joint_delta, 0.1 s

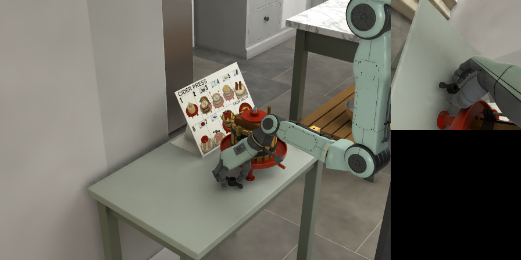R joints 10 -11 102 30 -62 -79, 487 18 23, 26 -18 -95, 58 82 0, 43, tips 19 25 149, 31 87 150, 8 88 149, -14 48 80. Torso joints 694. Base. Camera -346 1256 1072, 54 -68 -49, -79 -62 -2

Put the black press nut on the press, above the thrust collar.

R500500500499501500496t500504500i500497500m500497500r500500500 B500500500
